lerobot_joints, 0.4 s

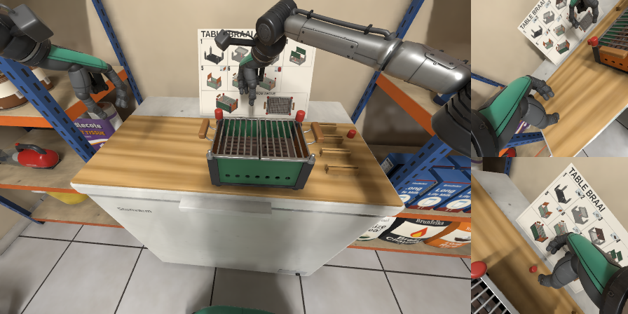R joints 107 14 -89 64 75 -63 34, 675 23 143, 1 1 -100, 94 35 1, 55, tips 15 12 125, 24 82 126, 7 82 126, -10 41 66, -21 39 59. L joints 143 82 -114 113 93 -69 16, 497 326 194, -1 0 -100, -96 27 1, 36, tips 15 -21 125, 24 -72 125, 6 -73 126, -10 -40 66, -22 -39 60. Torso joints 202. Base. Head 5 36. Camera 163 8 401, 69 8 -72, 9 -100 -2
{"right_j1.pos": 107.0, "right_j2.pos": 13.7, "right_j3.pos": -88.7, "right_j4.pos": 63.7, "right_j5.pos": 74.9, "right_j6.pos": -62.9, "right_j7.pos": 33.7, "right_grip.pos": 57, "right_thumb_x.pos": 14.8, "right_thumb_y.pos": 11.6, "right_thumb_z.pos": 124.5, "right_index_x.pos": 23.5, "right_index_y.pos": 81.5, "right_index_z.pos": 125.7, "right_middle_x.pos": 6.7, "right_middle_y.pos": 81.9, "right_middle_z.pos": 125.6, "right_ring_x.pos": -9.8, "right_ring_y.pos": 40.7, "right_ring_z.pos": 66.3, "right_little_x.pos": -21.1, "right_little_y.pos": 39.3, "right_little_z.pos": 59.2, "left_j1.pos": 142.8, "left_j2.pos": 82.4, "left_j3.pos": -114.3, "left_j4.pos": 113.1, "left_j5.pos": 92.5, "left_j6.pos": -69.3, "left_j7.pos": 16.4, "left_grip.pos": 38, "left_thumb_x.pos": 15.1, "left_thumb_y.pos": -20.9, "left_thumb_z.pos": 124.8, "left_index_x.pos": 24.0, "left_index_y.pos": -72.1, "left_index_z.pos": 125.4, "left_middle_x.pos": 6.4, "left_middle_y.pos": -72.7, "left_middle_z.pos": 125.7, "left_ring_x.pos": -10.1, "left_ring_y.pos": -40.3, "left_ring_z.pos": 66.0, "left_little_x.pos": -21.7, "left_little_y.pos": -38.8, "left_little_z.pos": 59.6, "t1.pos": 202.4, "forward.pos": 0.0, "left.pos": 0.0, "turn_left.pos": 0.0, "pan.pos": 5.4, "tilt.pos": 35.8}

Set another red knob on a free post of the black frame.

{"right_j1.pos": 103.9, "right_j2.pos": 14.5, "right_j3.pos": -92.0, "right_j4.pos": 63.7, "right_j5.pos": 73.8, "right_j6.pos": -58.2, "right_j7.pos": 33.7, "right_grip.pos": 57, "right_thumb_x.pos": 15.1, "right_thumb_y.pos": 11.8, "right_thumb_z.pos": 124.5, "right_index_x.pos": 23.5, "right_index_y.pos": 81.7, "right_index_z.pos": 125.7, "right_middle_x.pos": 6.7, "right_middle_y.pos": 82.1, "right_middle_z.pos": 125.7, "right_ring_x.pos": -9.8, "right_ring_y.pos": 40.7, "right_ring_z.pos": 66.4, "right_little_x.pos": -21.5, "right_little_y.pos": 39.2, "right_little_z.pos": 58.5, "left_j1.pos": 142.6, "left_j2.pos": 82.4, "left_j3.pos": -114.4, "left_j4.pos": 113.1, "left_j5.pos": 92.5, "left_j6.pos": -69.1, "left_j7.pos": 16.4, "left_grip.pos": 38, "left_thumb_x.pos": 15.3, "left_thumb_y.pos": -21.0, "left_thumb_z.pos": 124.8, "left_index_x.pos": 24.0, "left_index_y.pos": -72.2, "left_index_z.pos": 125.3, "left_middle_x.pos": 6.3, "left_middle_y.pos": -72.7, "left_middle_z.pos": 125.7, "left_ring_x.pos": -10.2, "left_ring_y.pos": -40.4, "left_ring_z.pos": 65.4, "left_little_x.pos": -21.4, "left_little_y.pos": -38.7, "left_little_z.pos": 59.7, "t1.pos": 203.0, "forward.pos": -0.1, "left.pos": -0.1, "turn_left.pos": 0.0, "pan.pos": 5.4, "tilt.pos": 35.8}
